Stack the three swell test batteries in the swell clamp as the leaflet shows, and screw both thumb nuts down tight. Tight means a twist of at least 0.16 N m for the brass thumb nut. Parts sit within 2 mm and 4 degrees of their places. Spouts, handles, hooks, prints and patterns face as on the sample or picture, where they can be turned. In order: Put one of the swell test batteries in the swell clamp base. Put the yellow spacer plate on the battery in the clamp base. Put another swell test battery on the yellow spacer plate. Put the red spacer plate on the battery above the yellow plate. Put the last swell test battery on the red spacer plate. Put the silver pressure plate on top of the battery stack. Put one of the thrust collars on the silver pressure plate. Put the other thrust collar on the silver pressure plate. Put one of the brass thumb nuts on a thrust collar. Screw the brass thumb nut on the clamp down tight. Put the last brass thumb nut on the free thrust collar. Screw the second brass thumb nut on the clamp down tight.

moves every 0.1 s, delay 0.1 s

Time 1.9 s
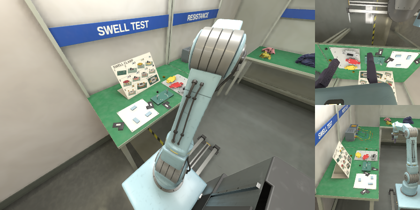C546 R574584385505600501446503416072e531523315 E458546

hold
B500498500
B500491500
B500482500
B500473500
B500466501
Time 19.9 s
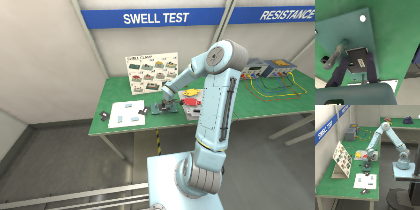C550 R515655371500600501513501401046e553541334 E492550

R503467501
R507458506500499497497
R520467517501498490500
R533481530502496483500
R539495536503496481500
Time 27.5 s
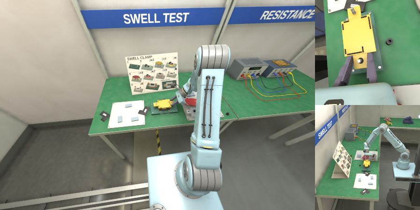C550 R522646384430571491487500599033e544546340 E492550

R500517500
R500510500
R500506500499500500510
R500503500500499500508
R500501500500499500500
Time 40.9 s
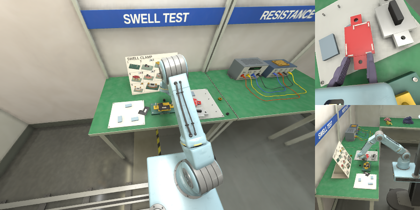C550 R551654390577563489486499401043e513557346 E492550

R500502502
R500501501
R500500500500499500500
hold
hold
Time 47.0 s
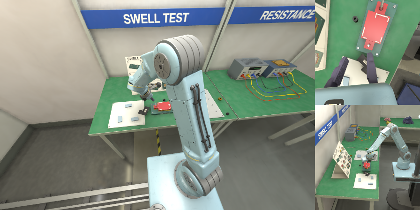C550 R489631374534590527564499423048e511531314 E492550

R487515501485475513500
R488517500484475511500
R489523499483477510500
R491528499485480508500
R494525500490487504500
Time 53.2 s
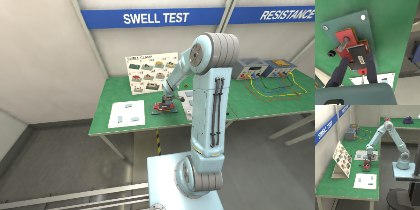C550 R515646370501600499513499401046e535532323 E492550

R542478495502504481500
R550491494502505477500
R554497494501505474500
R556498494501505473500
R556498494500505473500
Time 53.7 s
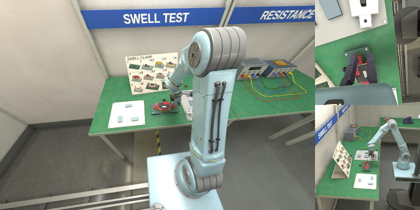C550 R538637368535594501505499400023e530528315 E492550

R554497493500505474500
R551499493500504475500
R546501494499504477500
R531506496499503484500
R516509498499501491500
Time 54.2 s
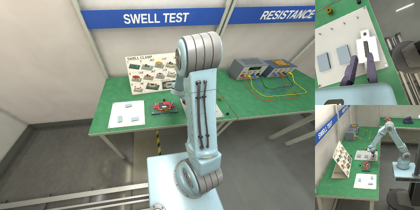C550 R566636365573569497496500400023e523533323 E492550

R506508499
R502506499500500499500
hold
hold
hold
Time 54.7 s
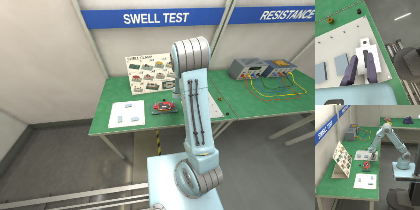C550 R570640364578563495494500400023e521537327 E492550

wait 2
R500513500
R499525501501499500500
R499527501
R500520500
R501513502
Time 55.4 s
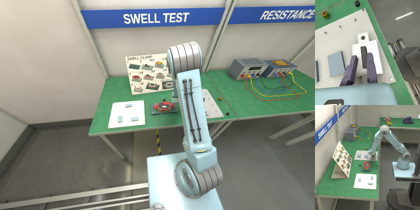C550 R570648365578563497495500400023e519542333 E492550

R500507503500500500485
R500502502
hold
hold
R500500500
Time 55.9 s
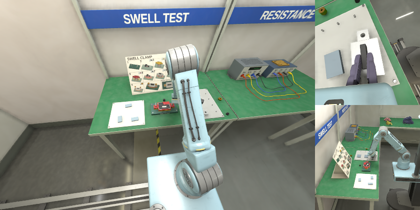C550 R570651365578563497495500400014e518545336 E492550

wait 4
R496484501
R490470502500499500500
R474469504500497500500
R458476508500496500500
R448481511500496500500
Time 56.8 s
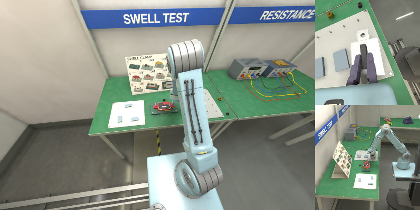C550 R562641367578563499498500400014e516537326 E492550

R447484510500496500500
R446486511500495500500
R446488511500495499500
R445489511500495499500
R446491510500495500500
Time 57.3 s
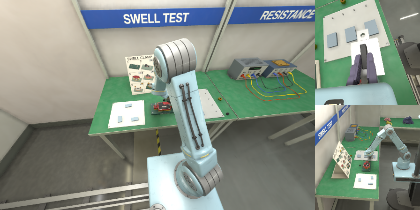C550 R533633372578563506507500400014e506537321 E492550

R450494509500496500500
R455497509501496500500
R469503506
R484507503500499500500
R495508502
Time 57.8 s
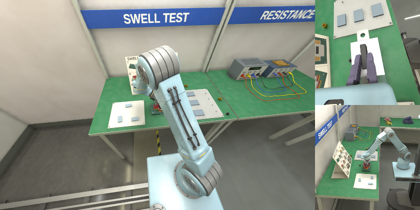C550 R510632376577563511513501401014e497542321 E492550

R499505501
hold
hold
hold
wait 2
R501503500
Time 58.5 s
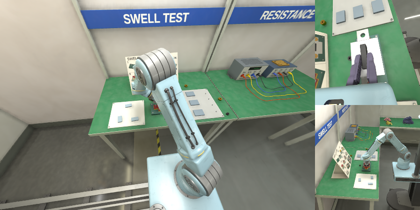C550 R509634376577563511513501401014e497543322 E492550

R501506500500499499500
R501507500
R500504499
R500502499
hold
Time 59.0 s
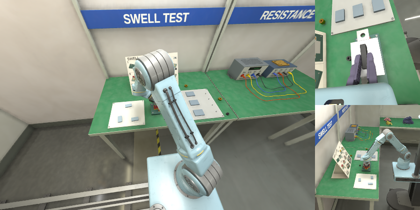C550 R510636376577562511514500401014e496544323 E492550

hold
hold
hold
R499506500499501500500
R499512500
R500516501
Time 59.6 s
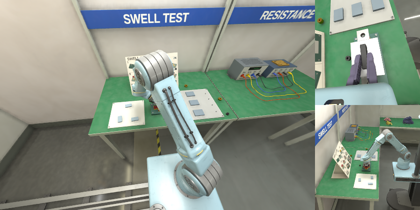C550 R510639376577562510513499401014e495546324 E492550

R500515500
R500511500
R500506500500500500510
R500502500500500500508
hold
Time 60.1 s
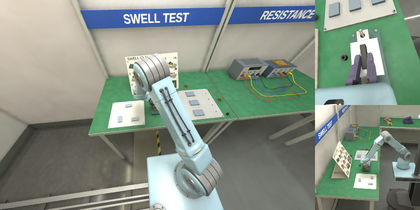C550 R510644376577562510513500401021e493549327 E492550

hold
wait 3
R500492499
R500482499
R501470505500504501500
R502466514500509501508
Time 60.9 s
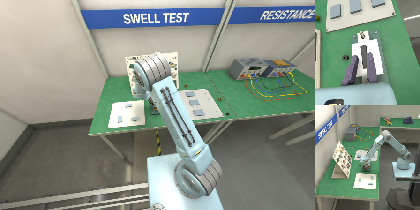C550 R510639376577562510513499401022e495545324 E492550

R503475525500516500500
R503491533500522500500
R503509537500524500500
R503521532500522500500
R502532522500515500500
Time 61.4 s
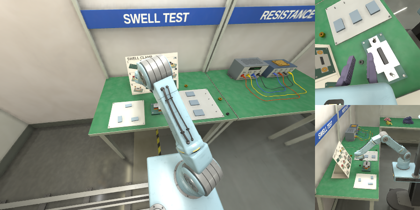C550 R511632390576563486482500402030e496554334 E492550

R501537511500507500500
R500529503500502500500
R500519501
R500509500
R500504499
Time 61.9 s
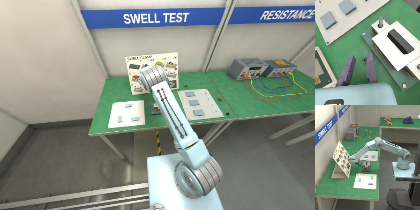C550 R511648396573563475468499405030e494569345 E492550

R500502500
R500501500
hold
hold
hold
R501511500
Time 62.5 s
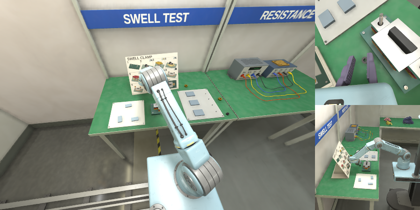C550 R511648396573563475468500405030e494569345 E492550

R501521500
R501522501
R500517501
R501511502
R501505502500500500481
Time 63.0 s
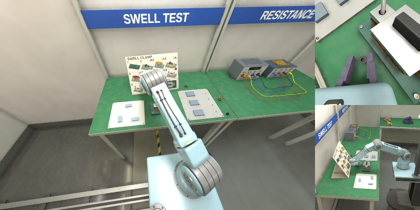C550 R511657396573563475468500405030e494574348 E492550

R500501501
R500501501500499500500
hold
R500500500
hold
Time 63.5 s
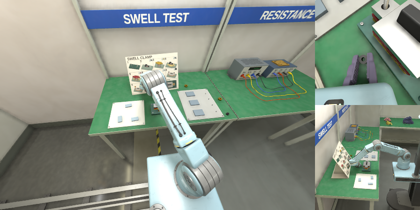C550 R512658397574563476469500405019e494575349 E492550

hold
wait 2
R500484499
R502467497500497500500
R509457490501488500500
R517459482500480499500
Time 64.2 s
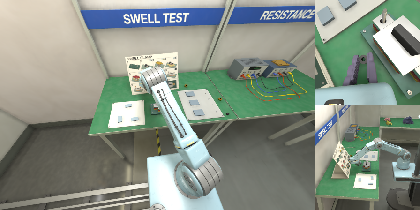C550 R513647395575563482477500403019e495565343 E492550

R521467476500474499500
R522478473500470500500
R522485473500470500500
R519490475500473500500
R514498481499480500500
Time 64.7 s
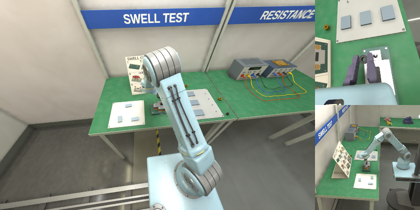C550 R524635383576563518523500403019e501543326 E492550

R508505489499488500500
R503507496
R502505498
R501503500500500500500
hold
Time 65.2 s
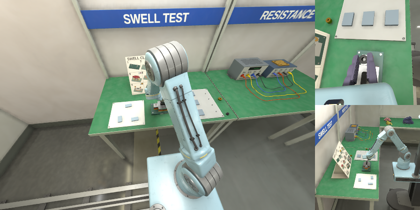C550 R527637379572563529538499408019e504538320 E492550

hold
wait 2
R499503500
R499507499
R500508499
R500506500
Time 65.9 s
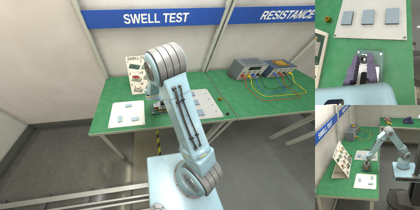C550 R527639378572563529538499408019e503539321 E492550

hold
R500501500
hold
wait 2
R500504500500499500500
R501509500
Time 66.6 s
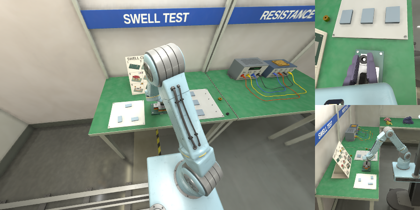C550 R527640378572563530538500408019e502540322 E492550

R501511500
R500510500
R500507500
R500505500500500500510
R500502500500500500509
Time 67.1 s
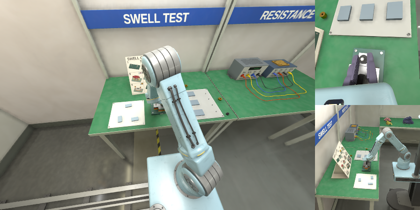C550 R527645378572563530539499408019e501542324 E492550

hold
hold
hold
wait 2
R500492499
R501481498
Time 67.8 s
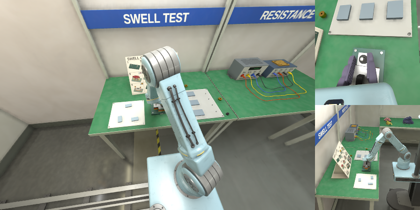C550 R527645378572563530539499408028e501542324 E492550

R504467498
R510460498
R527469496501502499500
R543484493501504499500
R550499492500505499500
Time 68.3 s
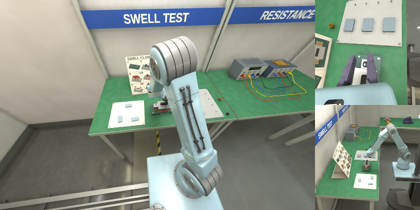C550 R535629377573562529537500407028e511532315 E492550

R552505491500505499500
R552507492500505499500
R552508492500505499500
R551508492501505499500
R552508491501504499500
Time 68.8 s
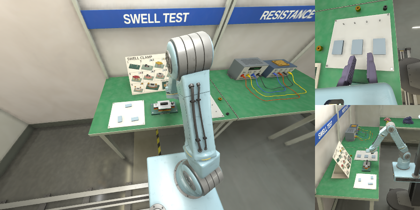C550 R564632373576561522528500404028e520532320 E492550

R553508491500504499500
R551508491500505499500
R552507491501505499500
R552507492501505499500
R552508492500505499500
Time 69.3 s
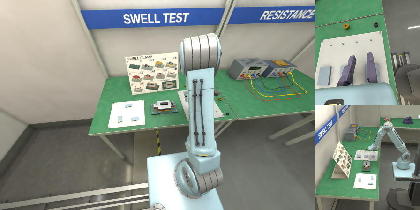C550 R592636368579559516520500402028e530536328 E492550

R552508492500504499500
R552507491500504499500
R550508492500505499500
R546512492500504499500
R538515493501503499500
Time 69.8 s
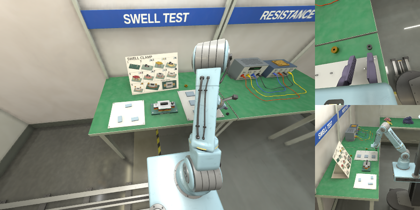C550 R618641364581558509511500401028e542541336 E492550

R523515496
R509513499500501500500
R501508500
R500505500
hold
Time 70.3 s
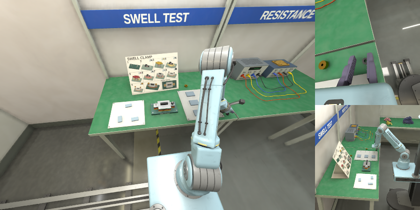C550 R629648363581558507508500400028e550548342 E492550

hold
hold
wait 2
R500512501
R500522501
R501523501
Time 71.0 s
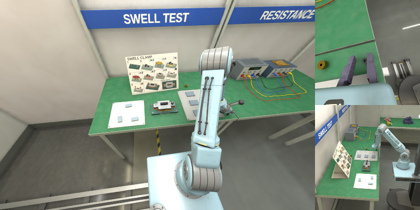C550 R629650363581558507508500400028e551549343 E492550

R500517501
R500511502
R500505503500500499483
hold
hold
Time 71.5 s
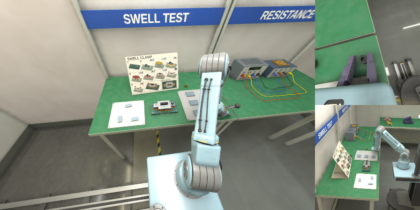C550 R629658364582557507508500400025e553556349 E492550

hold
hold
hold
R497485500500499500500
R490471501500498500500
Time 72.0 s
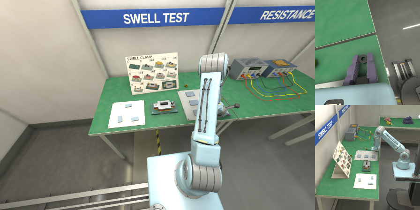C550 R628656364582557507509500400019e552554347 E492550

R473472502500495500500
R457483505500492500500
R448490506500491500500
R446493506500491500500
R447494506500490500500
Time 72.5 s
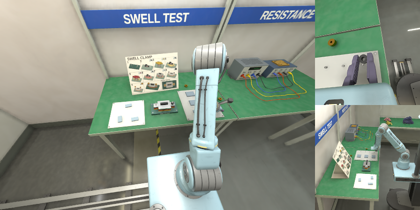C550 R606646366580557519523500403019e538543337 E492550

R447494506500490500500
R447493506500490500500
R446493506500490500500
R446493505500490500500
R446494506500491500500
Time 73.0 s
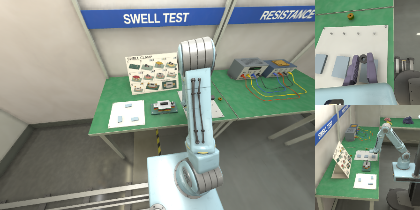C550 R576642369575557534541500409019e523537328 E492550

R447494506500491500500
R446494506500490500500
R445493506500490500500
R446493506500490500500
R446494506500490500500
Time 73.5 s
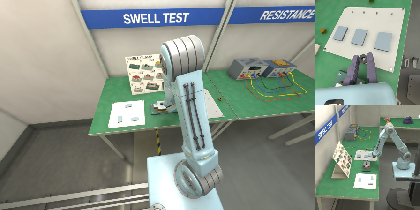C550 R547639371568557547557500418019e512534318 E492550

R446494505500490500500
R445493506500490500500
R446493506500490500500
R445494506500490500500
R447495505500490500500
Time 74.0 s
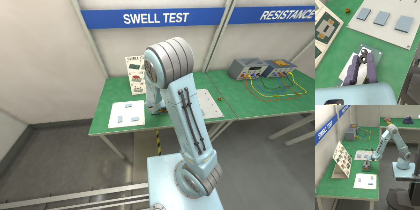C550 R517635374558557559571500430019e503533311 E492550

R449496505500490500500
R455499505500492500500
R469505503500495500500
R486509502500497500500
R495507501
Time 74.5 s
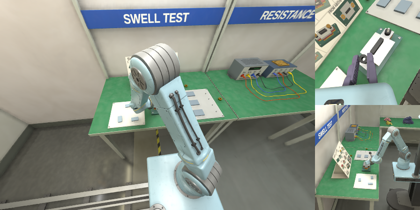C550 R498636376550556566579500439019e496536310 E492550

R499505500
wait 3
R500500500
hold
hold
R499503500500499500500
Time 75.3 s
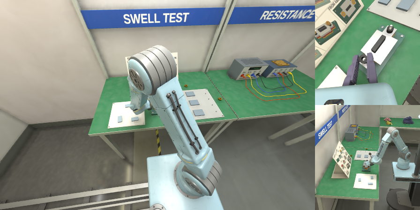C550 R497637376550557566580500440019e495537311 E492550

R499507500
R499508500
R500506501
hold
hold
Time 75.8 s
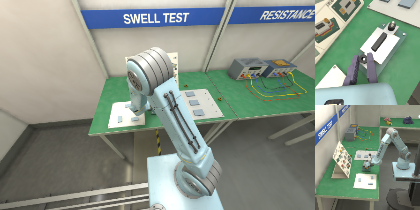C550 R497640376549557566580500440019e493539312 E492550

hold
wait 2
R500505499500499500500
R500510499
R500511500500499500500
R500509500
